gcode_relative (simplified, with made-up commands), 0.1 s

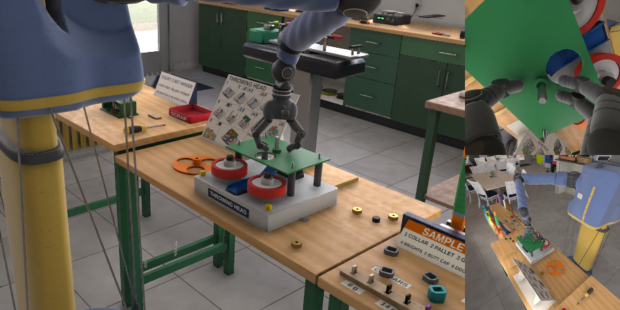R 586 -261 925, -2 3 -100, -85 52 3, 58, tips 0 -45 164, 15 35 161, -15 35 161. Base. Camera -515 -1518 1548, 55 75 -36, 81 -58 3

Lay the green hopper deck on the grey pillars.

G91 G1 X1.5 Y-1.8 Z19.0 A0.1 B0.2 C0.5 S55.0
M100 (thumb) 0.0 5.8 -1.9
